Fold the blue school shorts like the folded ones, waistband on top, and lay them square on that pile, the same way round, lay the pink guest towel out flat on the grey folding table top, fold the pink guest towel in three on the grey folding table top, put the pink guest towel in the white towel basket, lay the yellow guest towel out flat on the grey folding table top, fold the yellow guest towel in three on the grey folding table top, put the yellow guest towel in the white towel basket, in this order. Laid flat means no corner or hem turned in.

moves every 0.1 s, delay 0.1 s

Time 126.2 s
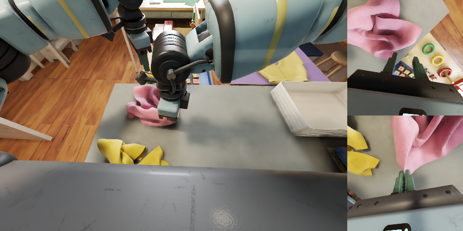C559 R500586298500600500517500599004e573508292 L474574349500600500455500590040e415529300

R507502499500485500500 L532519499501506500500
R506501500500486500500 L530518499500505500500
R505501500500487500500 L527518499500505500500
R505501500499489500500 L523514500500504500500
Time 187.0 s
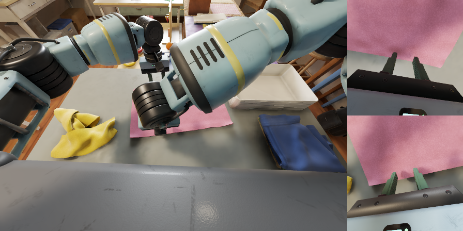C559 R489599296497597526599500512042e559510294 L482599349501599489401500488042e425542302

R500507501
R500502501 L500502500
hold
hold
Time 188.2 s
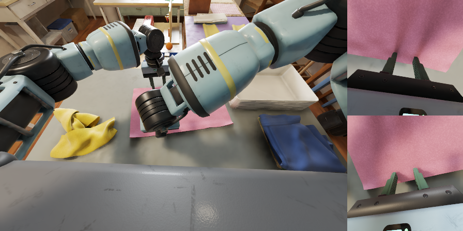C559 R489603296497597526599500512042e557512295 L483604349501599490401500488042e426545302

R500503501
R500503501
R500503501
R500503501
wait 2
R501503501500499500490 L501504500500500500490
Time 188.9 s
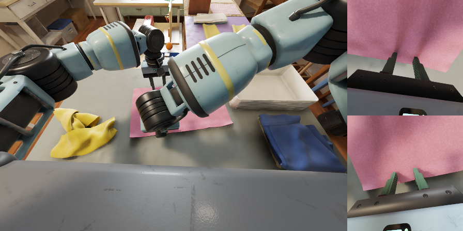C559 R489604296497597526599500512042e557513295 L483604350501599490401500488042e426545302

R502502501500500500490 L502504500500500500490
R504503501500500500490 L503503500500500500490
R504503501500500499490 L504503500500500500490
R505503501500500499490 L504504501499500500490
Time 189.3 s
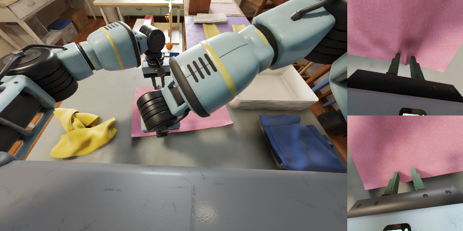C559 R490604297496596526599501512028e558513295 L483604350501600490401500488025e427545302

R505503501500500500490 L504504501499500500490
R505503501500500500491 L504503501500500500492
R505503501500500499494 L504504501500500499494
R505503501500500499495 L504504501
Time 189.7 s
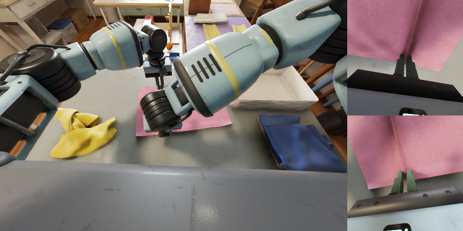C559 R491604297496596526599501513010e559512295 L485604350501599490401500488006e428545302

R505503501 L504503501500500500500
L504504501
R503504501
hold
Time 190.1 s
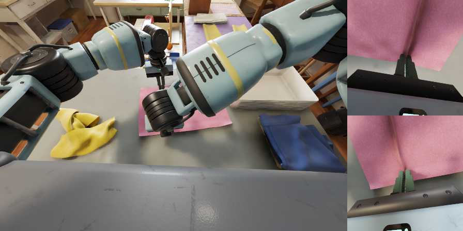C559 R492604297496596527599500513004e560512295 L486604350501599490401500488005e430545303

R502503500499500500490
L501503500
hold
hold
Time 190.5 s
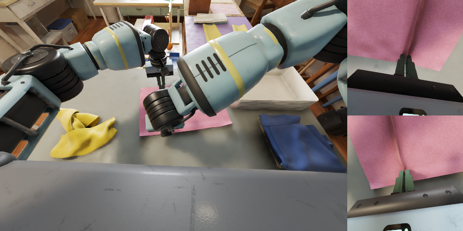C559 R493604297496596526599501513004e561512295 L486604350501599490401500488005e430545303

R504492500 L504494501
R507482500499501499500 L507483502
R508474501 L508475502
R509472500499499499500 L507472501500499499500
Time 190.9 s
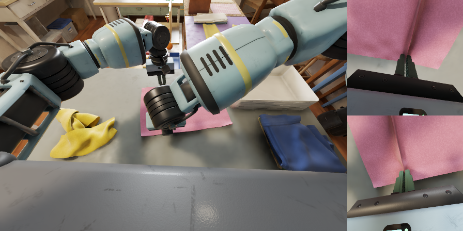C559 R494600297497597526599500512003e563510294 L488600350501599490401500488005e431543302

R512470500500496499500e519479491 L506471500499496499500
R515468500500494500500 L505469500499494500500
R518468499499492500500 L505468499499492500500
R520468499499491500500 L504467497499491500500
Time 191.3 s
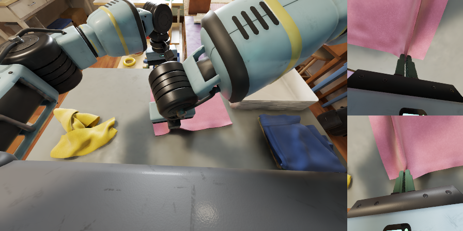C559 R499588298496597526599499517003e571502290 L490588350502599489402500483005e433538303

R521469500500489500500 L501469496498489500500e498482498
R522469501500486500500 L498469495498486499500
R524469501499484500500e541505488 L496469492498484499500
R525471502499483500500e542511488 L495471489498483500500
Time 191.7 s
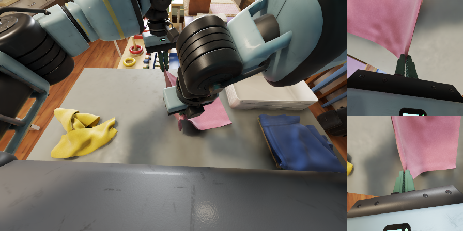C559 R508574298492597525594500533003e587497285 L491574348505599488406501466005e432531303

R526472503500482500500 L494470488498482499500
R525472503500481499500 L493471486498482499500
R521473503499482499500 L492472484498482499500
R518474504499482499500 L492474484498482499500
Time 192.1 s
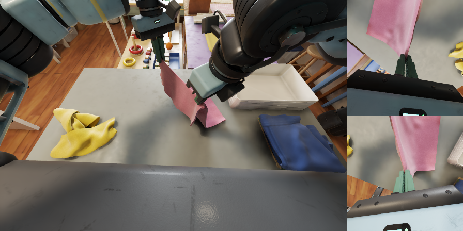C559 R519561299486597522582500557003e604500278 L489561343510599487417501444005e426525301

R516476505500482500500 L493476484498481499500e483487495
R514477506500482500500 L494477483498481499500e483486494
R512478506499482499500 L495478482499482499500
R511480506499482498500 L495479482499483499500
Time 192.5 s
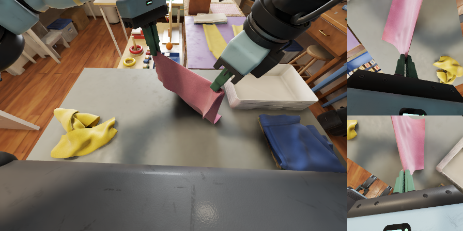C559 R526550301481597517565500576003e612502273 L486550336514598489436500423005e418520299

R510481507499482499500 L495480481499483499500
R509481507500483499500 L495481481499483499500
R508482507500483499500 L496482480498483499500
R507484507500484499500 L496484480498484499500
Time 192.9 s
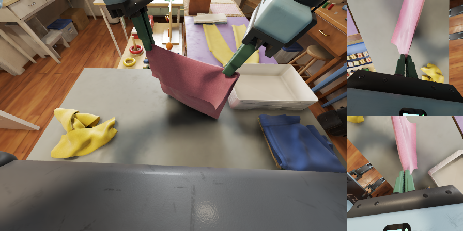C559 R531541304479597510543500590003e614503272 L484542327518598493458501409005e411516296

R506486507499485499500 L496485480499485499500
R505487507499486499500 L496486481499486499500
R504488507500486500500e495497502 L496487482499487499500
R503490507500487500500 L497490483499488499500e489490491
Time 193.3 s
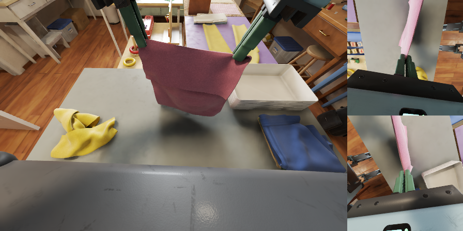C559 R534535307478597505521500598003e613504273 L482535319521598496480500402005e406512293

R502491507500488499500 L497491483499489499500
R501492506500490499500 L497492485499490500500
R500496503500494499500 L498495491500494500500
hold
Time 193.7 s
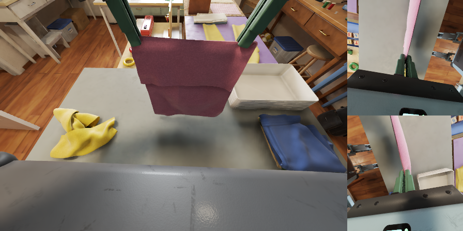C559 R534530310478598501504500600003e611503275 L481531312523597499497500400005e402508289

hold
hold
hold
hold
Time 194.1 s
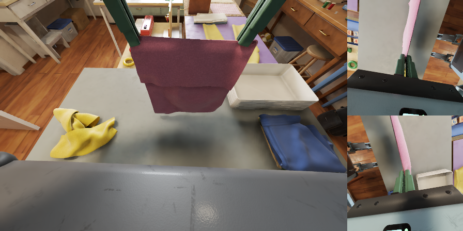C559 R534530310479598500502500600003e610503275 L481530311523597500498500400005e401508289

hold
hold
hold
hold
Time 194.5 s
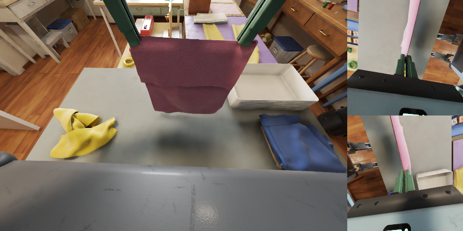C559 R534530310479598501502500600003e610503275 L481530311523597500498500400005e401508289

hold
hold
hold
hold
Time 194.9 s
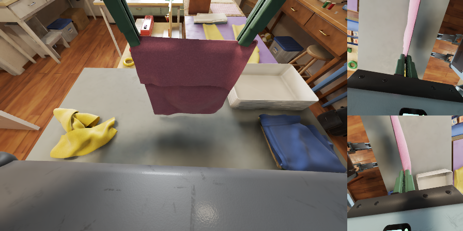C559 R534530310479598501502500600003e610503275 L481530311523597500498500400005e401508289

hold
hold
hold
hold
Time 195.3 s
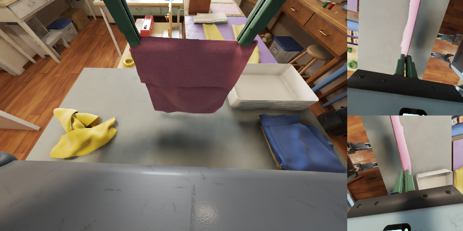C559 R534530310479598501502500600003e610503275 L481530311523597500498500400005e401508289

hold
hold
hold
hold
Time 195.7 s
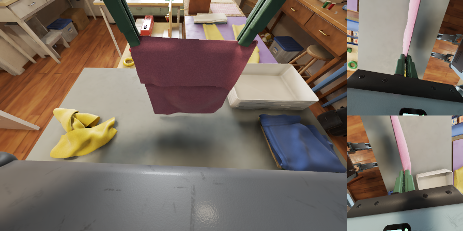C559 R534530310479598501502500600003e610503275 L481530311523597500498500400005e401508289

hold
hold
hold
hold
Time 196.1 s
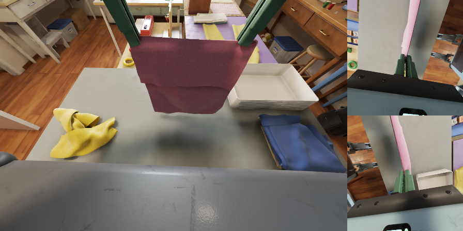C559 R534530310479598501502500600003e610503275 L481530311523597500498500400005e401508289

hold
hold
hold
hold
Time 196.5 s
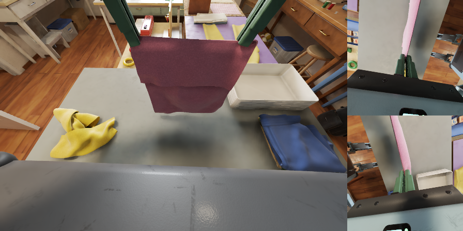C559 R534530310479598501502500600003e610503275 L481530311523597500498500400005e401508289

hold
hold
hold
hold
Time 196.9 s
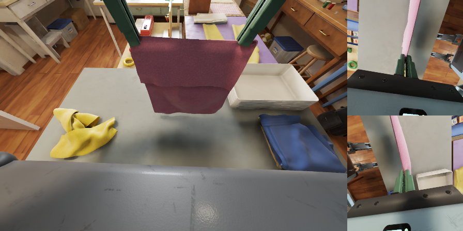C559 R534530310479598501502500600003e610503275 L481530311523597500498500400005e401508289

hold
R501504506 L500502506
R501509512500499501500 L501505512
R501513516 L501508515
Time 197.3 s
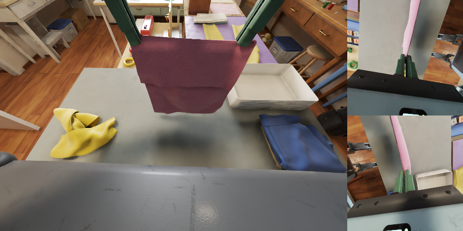C559 R534531312478598500502500600003e610503275 L481531313523597500498500400005e401508289

R502514518 L500509517499500500500
R501514518499500500500 L500510519
R501514520498500500500 L500512520498500500500
R501515522497500500500 L500514522497500500500
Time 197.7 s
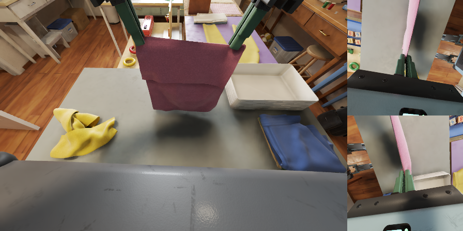C559 R535537319477597499502501600003e609507278 L481535320523597498498499400005e403511291

R501516523496500500500 L500515524496500500500
R501516523496500500500 L500516525496500501500
R500516523496500500500e486506511 L500517525496500501500
R501516524497500500500e486505510 L500517525497500500500
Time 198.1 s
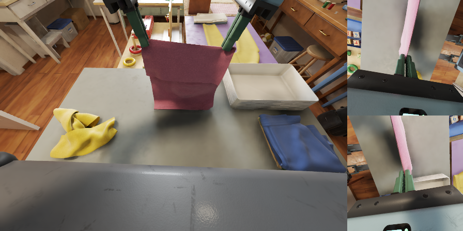C559 R535544329477597493502507600003e604511283 L482542330522597492497492400005e408515295

R501516524498500500500 L499517525498500500500
R501517523 L500517525
R501517523499501500500 L500517524
R501517523498501499500 L500517523499500500500
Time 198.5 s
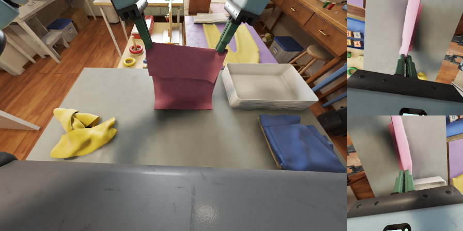C559 R535551339476597491502510599003e598514287 L482549341522597489497489401005e414519298

R500516522 L499516523
R500516520499500500500 L499516522499501501500e517504504
R501515520 L500516521e519502504
R502514519499500500500 L501514520
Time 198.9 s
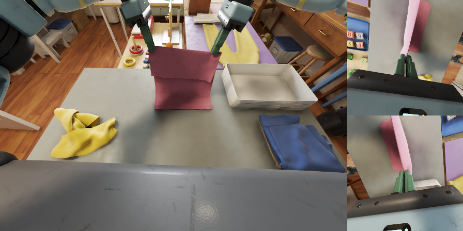C559 R535559349476597489503512599003e591519291 L482557351522597486496487401005e421523300

R501514517 L500514518500500500500
R500511515 L499511516500500500500
R500511512499501499500 L499511513
R501506508 L499507508
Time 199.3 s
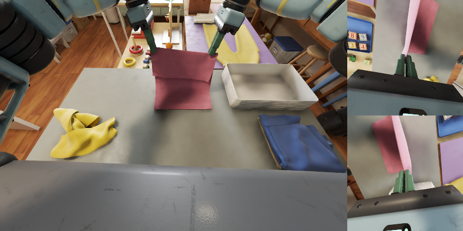C559 R535564356477596488503514599003e584522294 L482562358522596485496486401005e429524302

R501502503500500500500 L499502503
hold
hold
L500499500
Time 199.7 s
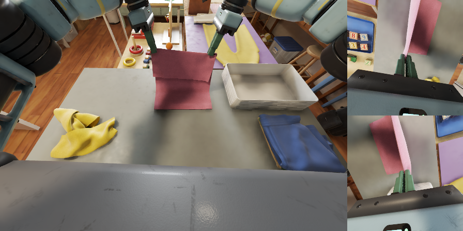C559 R535565357476596488504514599003e581523295 L482563360522596486496486401005e431525302

L500499500499500500500
hold
hold
hold
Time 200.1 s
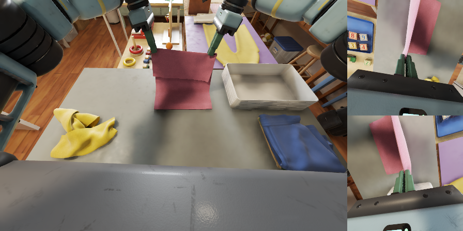C559 R535565357476596488504514599003e581523295 L482563359522596485496485401005e432525302

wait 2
R501503499502500499500 L499503500502500500500
R501507499504500499500 L500507499505500500500
R502510498505499500500 L500510497506499500500
R502510497506499500500 L499511496506499500500
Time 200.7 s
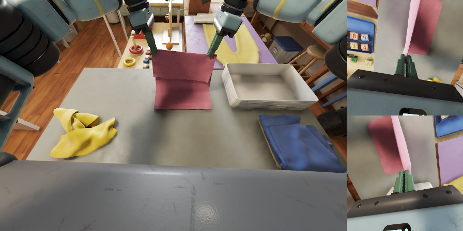C559 R535566357477597491504511599003e584523295 L482565359522597488496489401005e429526302

R502511496507500499500 L499512495507499500500
R501511495508500499500 L500512495507500500500
R501512494508499500500 L500513494508500500500
R502512494508499500500 L500514493508499500500
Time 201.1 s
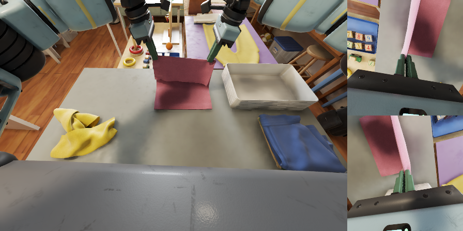C559 R536571356478598500504500600003e592524292 L483570358522597498497499400005e420528301

R502513493509499499500 L500515491508499500500
R501512492509500499500 L500515491509500500500e480502494
R501512490509500500500 L499515489509500500500
R501512487510500500500 L499514486509500499500
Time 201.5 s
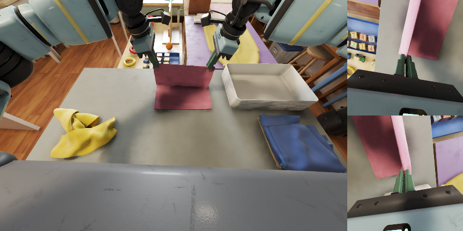C559 R536577353478597512503488599003e600526289 L483576354522597511497512401005e412531299

R501513483510500499500e521499488 L500513482509500499500
R501512479509500499500 L500512480509500500500
R500511478509500500500 L500511478509501500500
R500511478510501500500 L500512478509501500500
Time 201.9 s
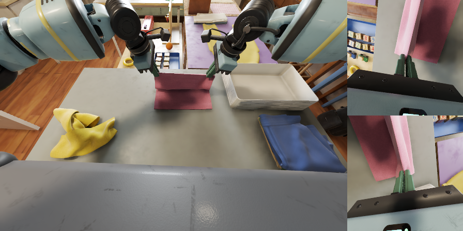C559 R536582346479594526503474597003e609526284 L483581347523594525497526403005e403532296

R501513479509501500500 L499513480509500500500
R501513481509500499500 L499514481509500499500
R501513482510500499500 L500514482509501499500e489506494
R500514483510501500500 L500513483508501500500e491508495
